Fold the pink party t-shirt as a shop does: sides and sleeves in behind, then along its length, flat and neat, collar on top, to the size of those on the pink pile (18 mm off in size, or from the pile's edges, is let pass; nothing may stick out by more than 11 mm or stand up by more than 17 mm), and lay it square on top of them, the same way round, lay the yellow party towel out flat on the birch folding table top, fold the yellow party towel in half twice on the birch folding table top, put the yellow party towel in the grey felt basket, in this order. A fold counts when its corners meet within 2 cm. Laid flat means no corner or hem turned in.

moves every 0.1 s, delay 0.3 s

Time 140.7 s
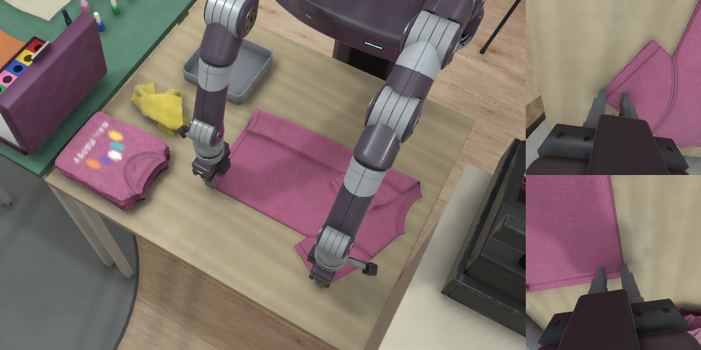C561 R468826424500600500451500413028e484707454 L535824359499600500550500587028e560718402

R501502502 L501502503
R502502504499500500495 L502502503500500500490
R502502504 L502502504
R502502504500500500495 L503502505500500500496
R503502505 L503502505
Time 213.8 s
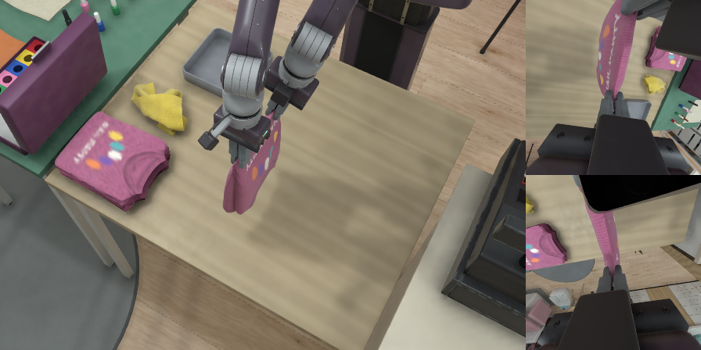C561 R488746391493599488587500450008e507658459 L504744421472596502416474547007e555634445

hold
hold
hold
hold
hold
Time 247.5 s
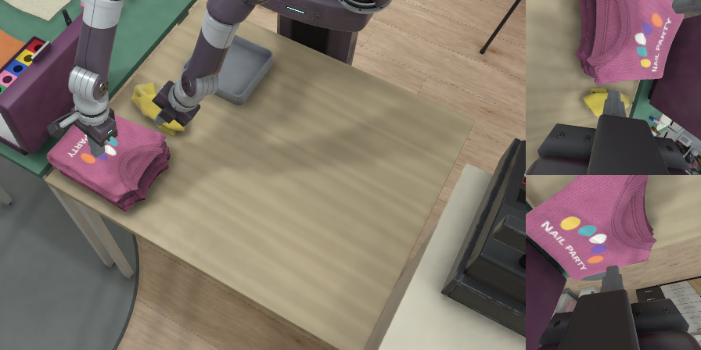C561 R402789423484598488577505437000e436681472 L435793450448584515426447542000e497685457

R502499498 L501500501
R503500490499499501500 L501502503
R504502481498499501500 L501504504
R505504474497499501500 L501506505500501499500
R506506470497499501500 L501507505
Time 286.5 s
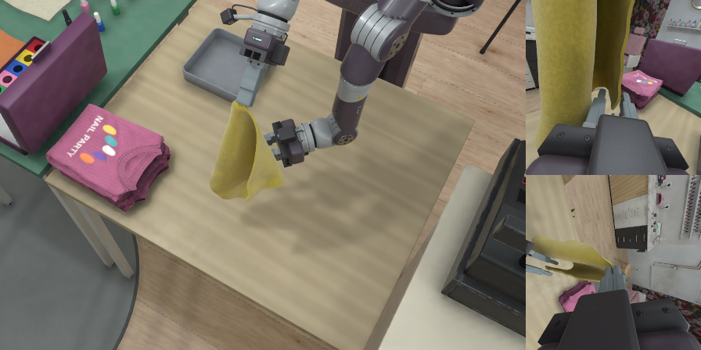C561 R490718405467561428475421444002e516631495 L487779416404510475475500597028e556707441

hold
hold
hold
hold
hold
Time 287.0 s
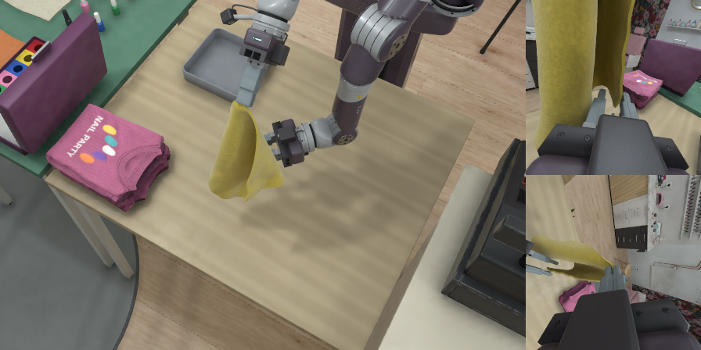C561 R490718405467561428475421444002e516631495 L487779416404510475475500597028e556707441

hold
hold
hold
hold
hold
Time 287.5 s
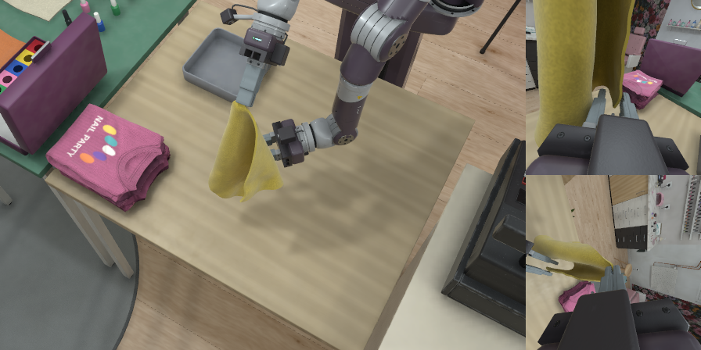C561 R490718405467561428475421444002e516631495 L487779416404510475475500597028e556707441

hold
hold
L500500501500500500472
hold
L501499501
hold
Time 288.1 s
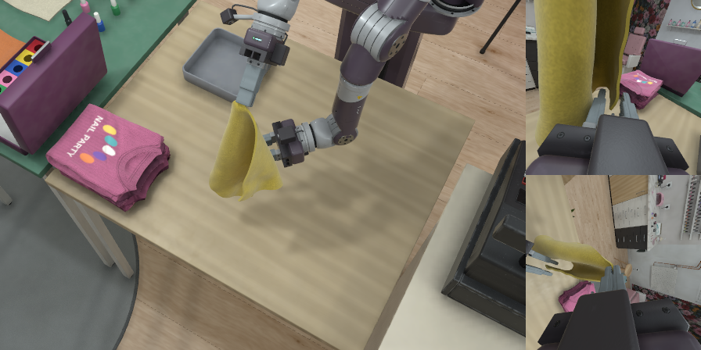C561 R490718405467561428475421444002e516631495 L487779416404510475475500597028e556707441

hold
hold
hold
hold
hold
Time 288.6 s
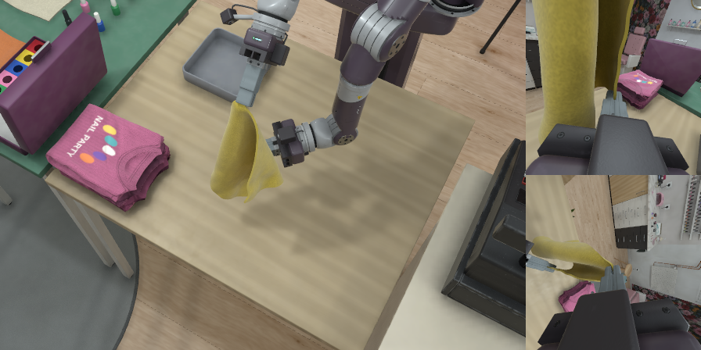C561 R490718405467561428475421444002e516631495 L487779416404510475475500597003e556707441

hold
hold
hold
hold
hold
hold
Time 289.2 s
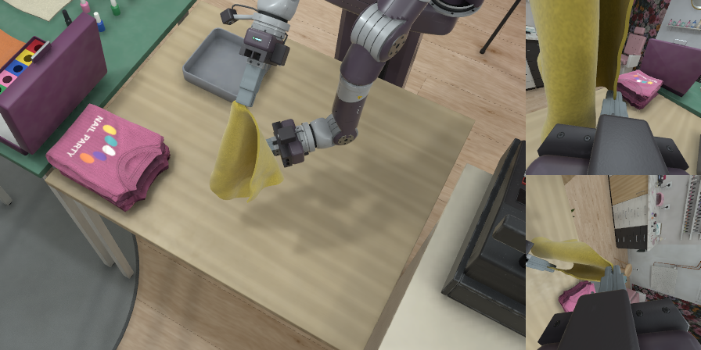C561 R490718405467561428475421444002e516631495 L487779416404510475475500597003e556707441

hold
hold
hold
hold
hold
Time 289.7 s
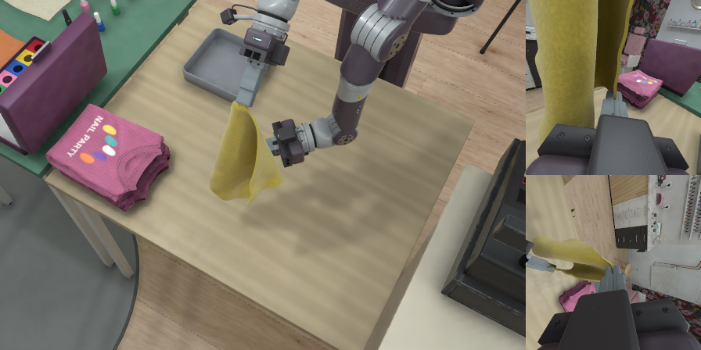C561 R490718405467561428475421444002e516631495 L487779416404510475475500597003e556707441

hold
hold
hold
hold
hold
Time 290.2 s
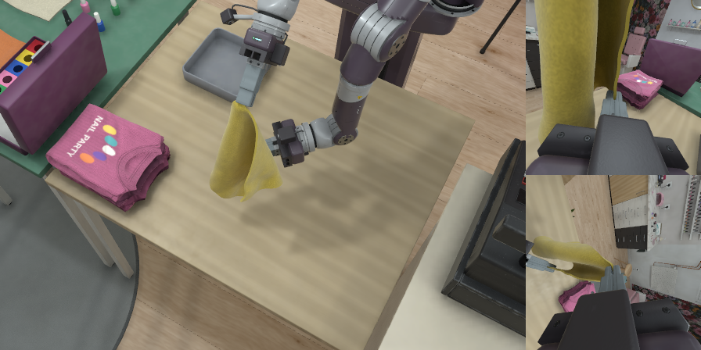C561 R490718405467561428475421444002e516631495 L487779416404510475475500597003e556707441

hold
R496499500497505494500 L506497503496500497500
R491499498495509489500 L511495505493500495500
R489499497494511486500 L513493505492499494500
R489500497494512486500 L513493504492499494500
R490500498494512486500 L512492503491499494500
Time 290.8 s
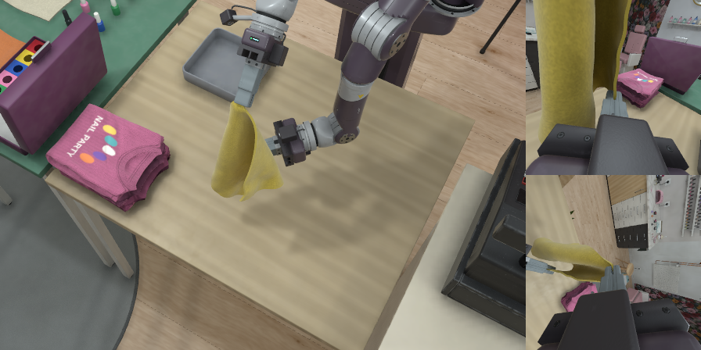C561 R489718405467561428468421447002e516632495 L489779416404512474475504597003e556706441

R490500498494512486500 L512492502491499494500
R490500498493511486500 L512492501492499494500
R490500498493511486500 L512492500492498494500
R490500499494512486500 L512492499491498494500
R491501499494512486500 L511491499491499494500
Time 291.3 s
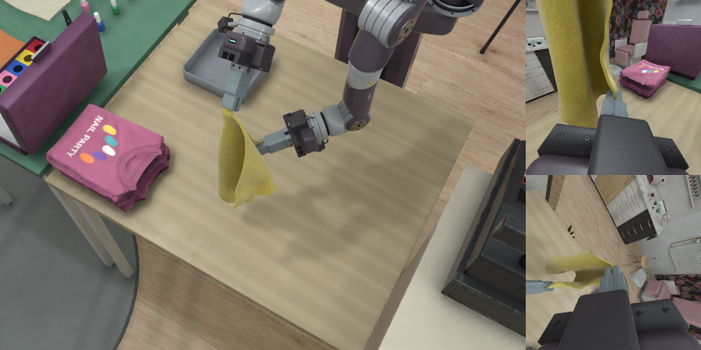C561 R483719403468562428439428465002e513633494 L495776418406519470474521594003e558698442

R491501499494512486500 L511491498492499494500
R491501499494512486500 L511491497492499494500
R492501500494512486500 L512490497491499494500
R493501500493511486500 L512490497491499494500
R493501501493511486500 L511491496492499494500
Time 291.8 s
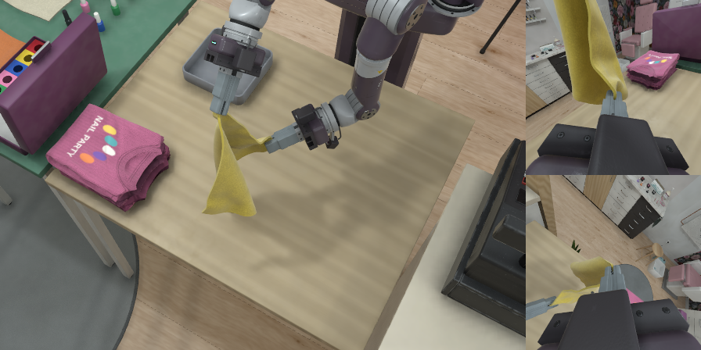C561 R477719401469562428418444488002e510635493 L501771417410525465475537590003e560690443

R492501501494512486500 L511490495493499493500
R492503501495512485500 L511489493494499493500
R492503500494511486500 L512489491494500492500
R493504501494511486500 L512488489494500492500
R493504501494511486500 L512487488494500492500
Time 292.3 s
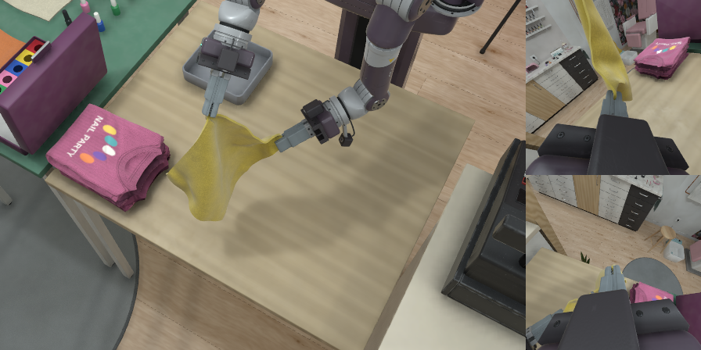C561 R473721401470562427406467511002e508637492 L507767414414530460479552583003e563682444

R493504502494512486500 L511487486494500493500
R493504501494512486500 L510487485494500492500
R493506501494511486500 L510487484494499492500
R493506501494511485500 L510486483493499492500
R494505502494511485500e495507499 L509487483494500492500e505491500
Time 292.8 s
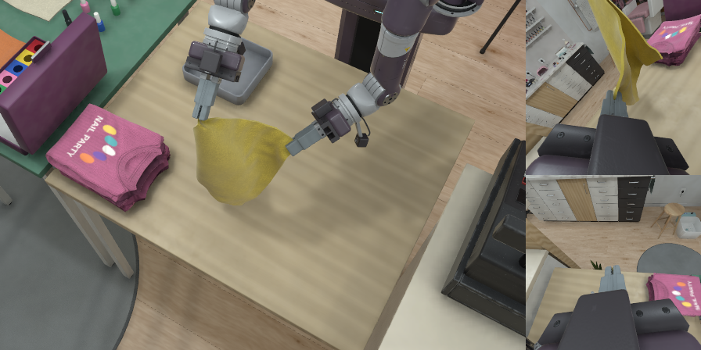C561 R469724401471562427406494533002e505639492 L513761408418537456487562577003e569672443

R495505502494512486500 L507487483494500492500
R495505502494512486500 L507487484494500492500
R495504501494511486500 L505486485494500492500
R496505501495511486500 L504489486494500492500
R497505501495511486500 L502490486494500492500
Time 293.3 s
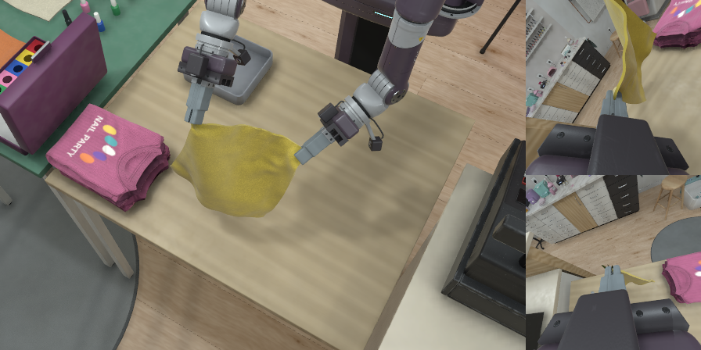C561 R466727401472562426416522550002e503642491 L517754398424544451497572570003e573664444

R498505501494512486500 L501490487495500492500
R498505501494512485500 L501489488496501492500
R498504502495511485500 L501489487496502492500
R498504502495511486500 L501490486496502492500
R498505501495512486500 L500491487496501492500
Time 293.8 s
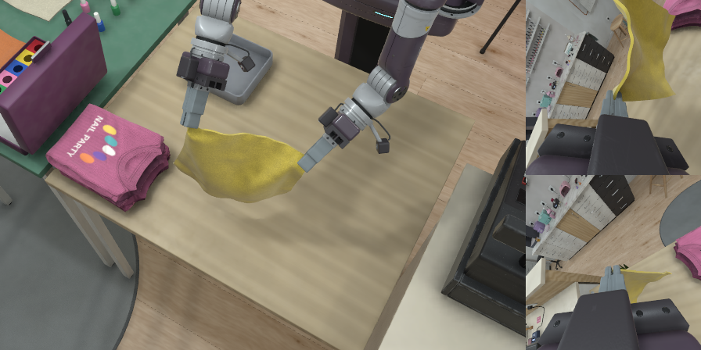C561 R464730401473562426437547562002e500644489 L519749391431549447508578563003e575658445

R498505501495512486500 L500491487496501492500
R498505501494511486500 L499490486495501492500
R499505502494511486500 L499491486496501492500
R499504501495511485500 L498491486496502492500
R499504501495511485500 L498491486496502492500
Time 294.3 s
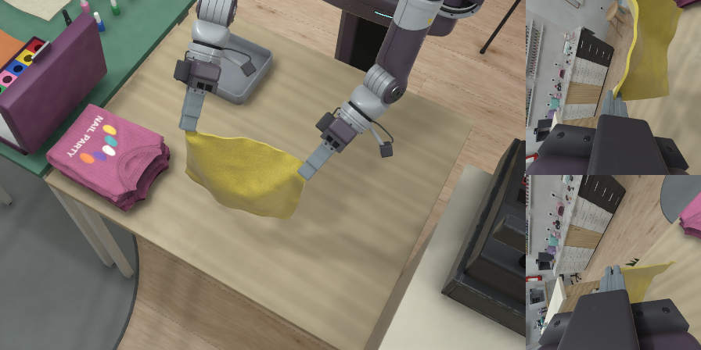C561 R462733401474562426466566567002e499645487 L519744383437555446521580557003e576654446

R499505501495512486500 L498491485496501492500
R499505501495512486500 L498491485496501492500
R500505501495511486500 L498491485495501492500
R500504501495511486500 L497492486496502493500
R501502501496507491500 L498495492497501495500
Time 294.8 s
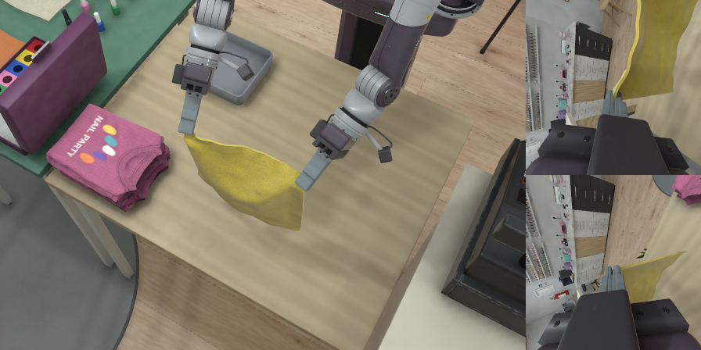C561 R462736401475562426499577564002e497647486 L517740375444560443534579550003e576653445

hold
R501499502
hold
hold
hold
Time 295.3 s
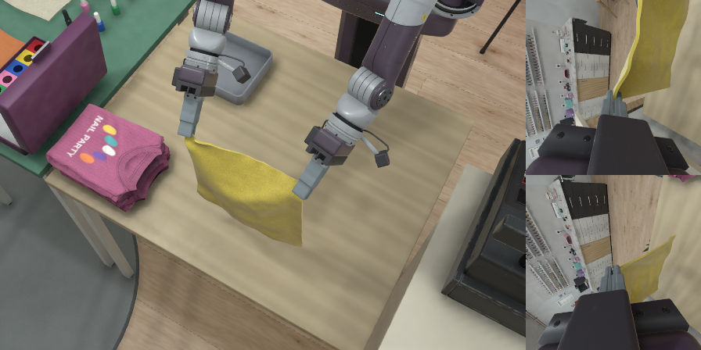C561 R462738401476562425519579559002e496648485 L516738370448562441542579546003e575653445

hold
R501499500
hold
hold
hold
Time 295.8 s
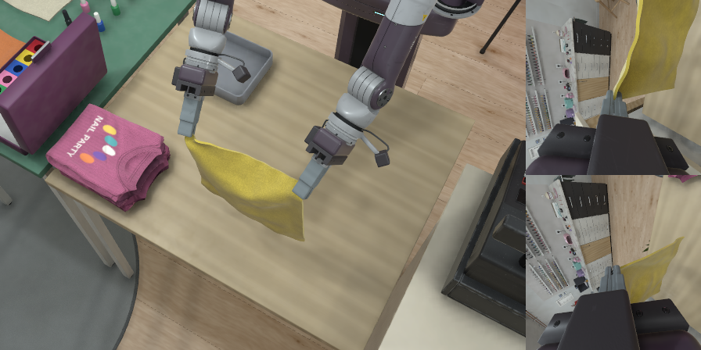C561 R461738401476562425519579559002e496648485 L516738370448562441541579546003e575653445

hold
hold
hold
hold
hold
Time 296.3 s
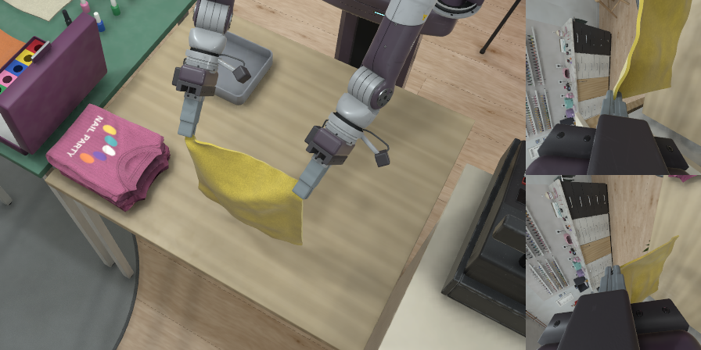C561 R462738401476562425519579559002e496648485 L516738370448562441541579546003e575653445

hold
hold
hold
hold
hold
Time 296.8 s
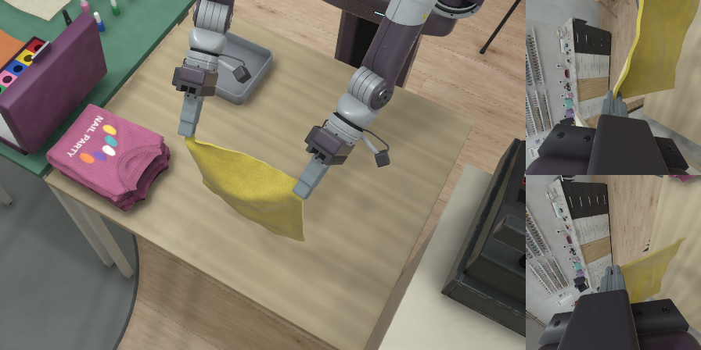C561 R462738401476562425519579559002e496648485 L516738370448562441541579546003e575653445

hold
hold
hold
hold
hold
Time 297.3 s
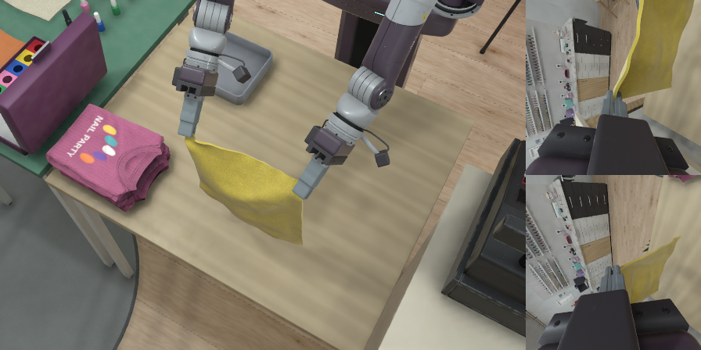C561 R462738401476562425519579559002e496648485 L516738370448562441541579546003e575653445

hold
hold
hold
hold
hold
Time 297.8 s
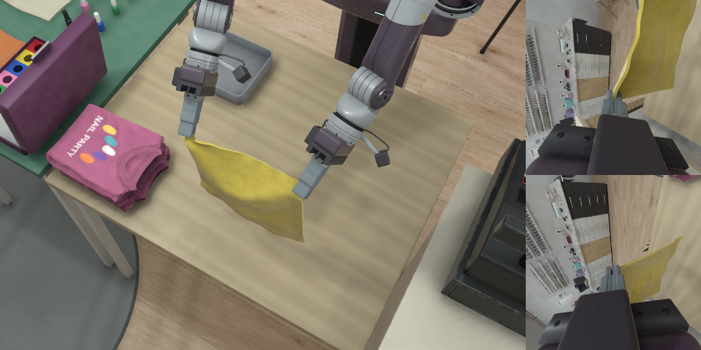C561 R462738401476562425519579559002e496648485 L516738370448562441541579546003e575653445

hold
hold
hold
hold
hold
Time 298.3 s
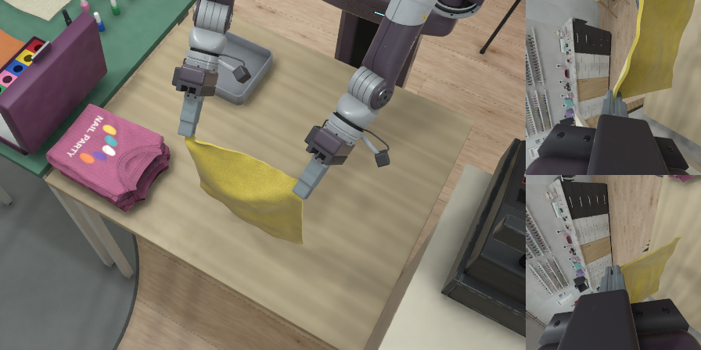C561 R462738401476562425519579559002e496648485 L516738370448562441541579546003e575653445

hold
hold
hold
hold
hold
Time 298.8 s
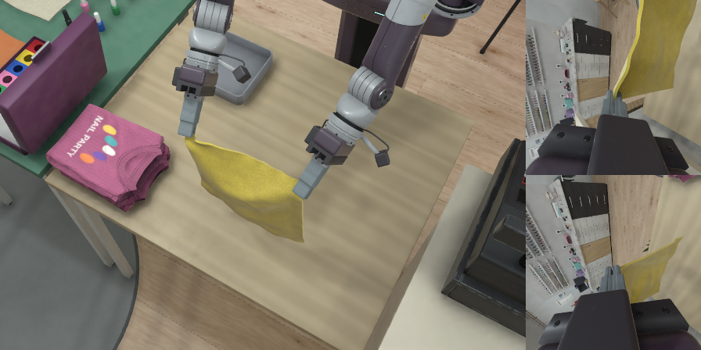C561 R462738401476562425519579559002e496648485 L516738370448562441541579546003e575653445

hold
hold
hold
hold
hold
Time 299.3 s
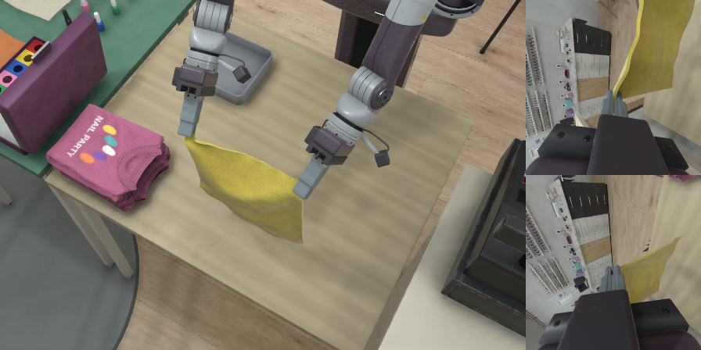C561 R462738401476562425519579559002e496648485 L516738370448562441541579546003e575653445

R500508494500501500500e496505488 L501507493500499500500
R499517487e495514480 L502516486500498500500
R500523485500502500500e496520480 L504522483500497501500
R502525488500502500500e499523485 L507524485500496501500e498513492
R505522493500502500500e500513491 L509521491499496500500e498518490
R508522499 L511520498499497500500
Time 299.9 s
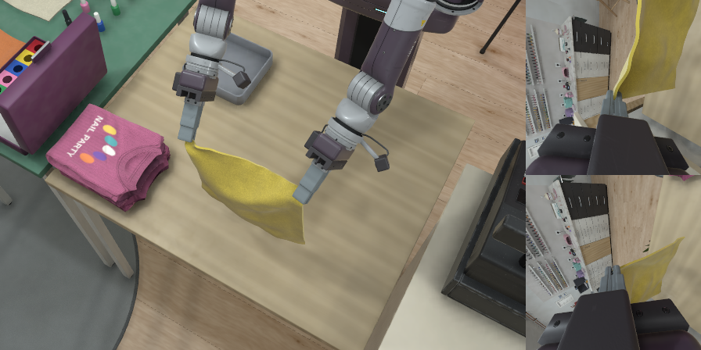C561 R461741398476562425519579559002e495650480 L516741367449562440541579547003e573656441

R513522506499501500500 L515521507
R517523514 L518522515500499500500
R520521521 L521521522
R522520525 L522518526
R524517529501500500500 L523516529
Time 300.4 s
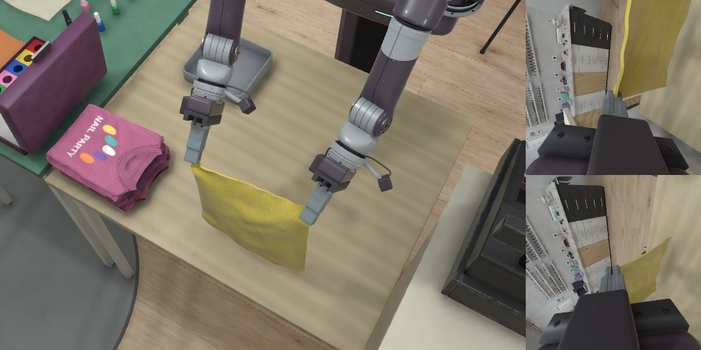C561 R464754395474562426521578558002e495659474 L521753363452561438538579549003e573664437

R524514530 L523514530501500499500
R523513531501500499500 L523513532
R522514532501500499500 L522513532501500499500
R521518533501500499500 L521517532
R520521531502500499500 L519520531501500499500
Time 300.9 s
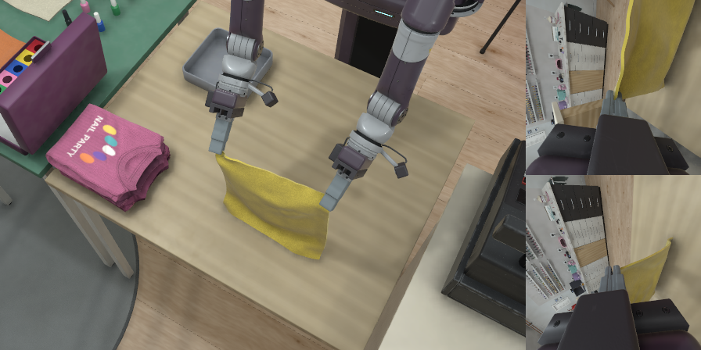C561 R476764408473562426520578559002e499661473 L532763377452562438538578549003e576665439

R518525530 L518524530501500499500
R518527529502500500500 L517527529502500499500
R517529529 L517529529
R516530528501500499500 L517530529501501499500
R516531528501500499500 L516529529501501499500
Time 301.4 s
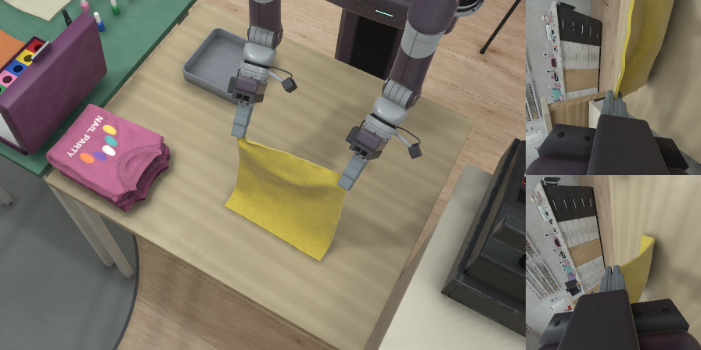C561 R486774424474564428522577561002e503667471 L543773393453564439539577551003e578669441

R516530527502500499500 L515529528501500499500
R515530526 L515529526501500499500
R514530525 L515530526501500499500
R514530525501500499500 L514529525501500499500
R514529524 L513528525501500499500
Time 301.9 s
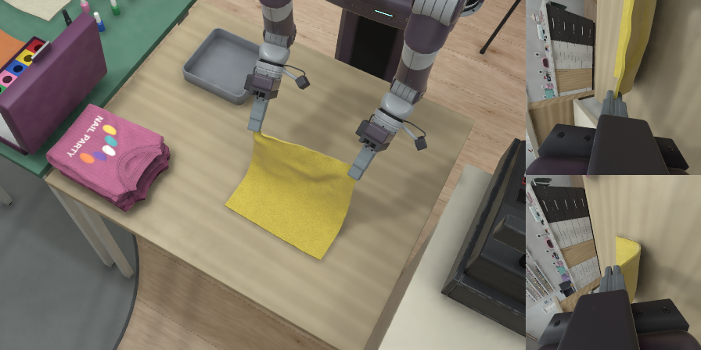C561 R495790439475566430522575563002e507683467 L551789407454566441540575552003e577682439

R514528524502500500500 L513527524501500499500
R513526524 L513526524501500499500
R513526523502500499500 L514525523502500498500
R513525522 L513524523
R512523521502500499500 L512522522502500498500
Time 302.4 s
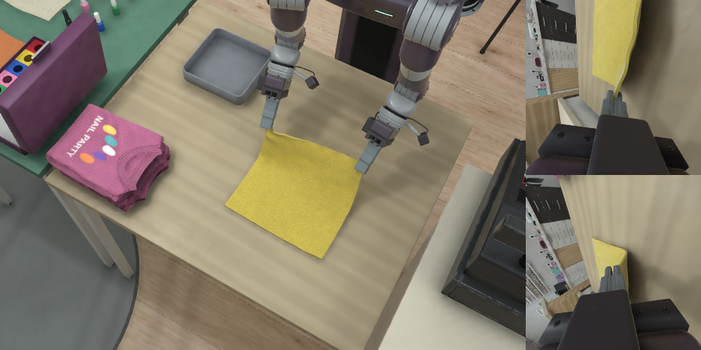C561 R502805452475568431523573564002e513702465 L558804420455567442541574553003e577698440

R512520521502500499500 L512520522
R512516522 L512516521
R513512522e527515513 L512512521501500499500
R513509521 L512508521
R512506519501501500500 L511505521
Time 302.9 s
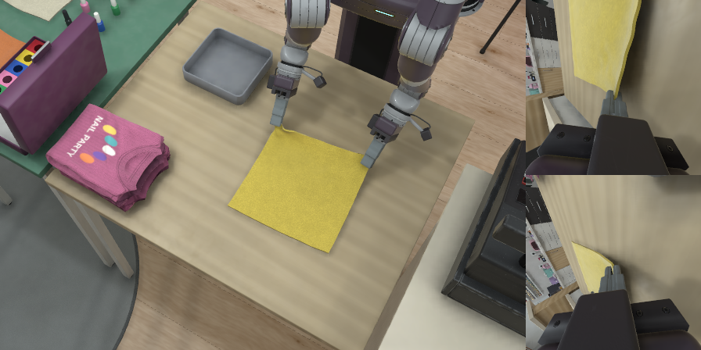C561 R508818463476570433523571566002e523717468 L565817431456570443543571555003e579712443

R507503513 L506503513
L502501505
hold
Le500502495
hold
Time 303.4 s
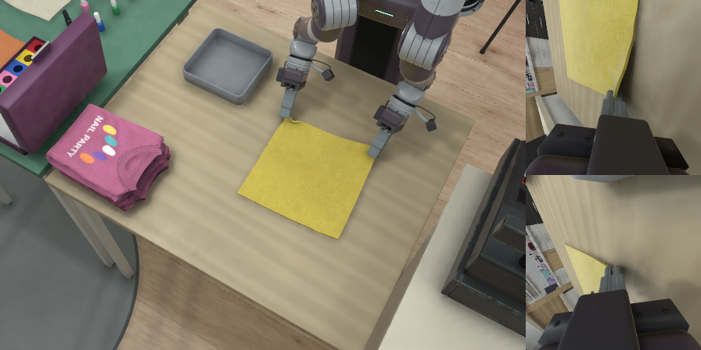C561 R514822472476571434524570567002e538723474 L570821440457571444543571556003e580719446

hold
hold
hold
Le498503494
Le496505491
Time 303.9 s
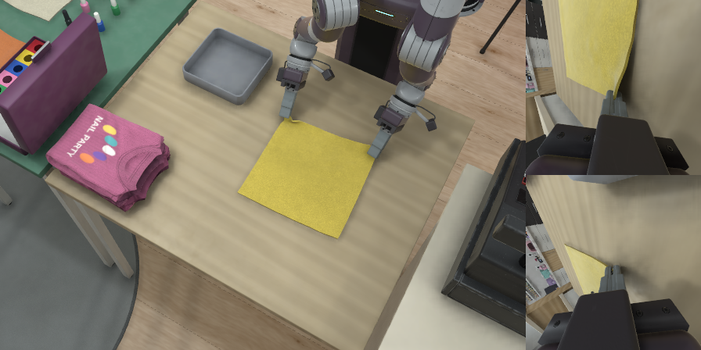C561 R514823472476571434524570567002e538723475 L570822440457571444543571556003e580720446

R500500501500500500514 L500499501500500500514
L500499501500500500513
R499499502501499499500 L501499502
R499499503 L501499503501500500500
R498499504502500499500 L502498504501500499500
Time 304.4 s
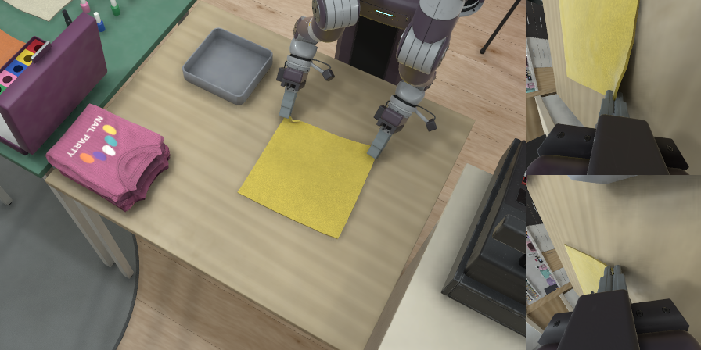C561 R514823472476571434524570567016e538723475 L570821440457571444543571556016e580720444

R499499507504500498500 L504498506503499498500
R500498510506500497500 L506498510505499496500e490497493
R501497513507500497500 L508497514505499495500e489498493
R501497514508500497500 L509496515505499495500
R502496513508500497500 L508496513506499496500
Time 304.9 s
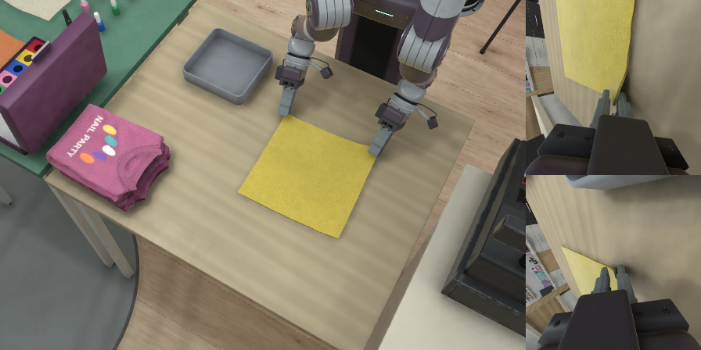C561 R513822474478575437525566570016e534722473 L572821442459573446544568559016e580719444

R502494510508500497500 L507495511506499496500
R502492506510501496500 L504493507508498494500
R501490502512503495508 L501490503511498492508
R501487499513504495500 L498487500512497491500
R502485497513504494505 L497486499513497491511
